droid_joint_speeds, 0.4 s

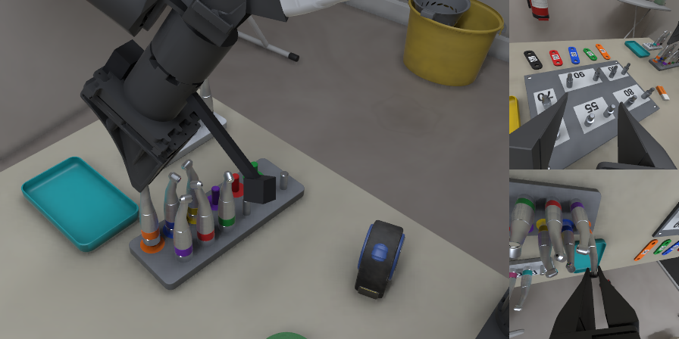R joints 25 11 98 37 87 12, 430 -104 112, 47 28 -84, -28 95 16, 12. L joints -61 -3 138 60 26 77, 300 376 134, 73 -53 -43, -58 -82 4, 75. Camera 79 142 528, 46 -56 -69, -75 -66 2

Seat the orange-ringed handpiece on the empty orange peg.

[0.00, 0.02, 0.05, -0.06, 0.00, 0.00, 0.97, 0.00, 0.00, 0.00, 0.00, 0.00, 0.00, 0.00]
